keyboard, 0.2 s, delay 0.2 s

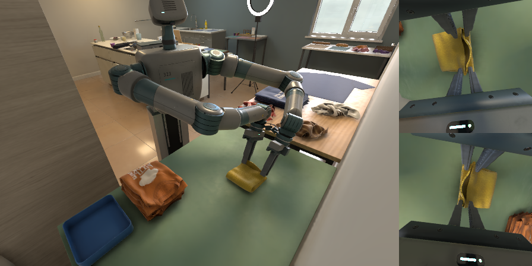R 211 657 683, -27 90 -34, -67 -43 -61, 19. L 282 657 599, -36 91 -23, 67 42 61, 19. Base. Camera 699, -2 57 82, 100 4 0

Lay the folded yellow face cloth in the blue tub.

R> d3 r5 w3 i2 l2 L> d4 r6 w3 i1 l2
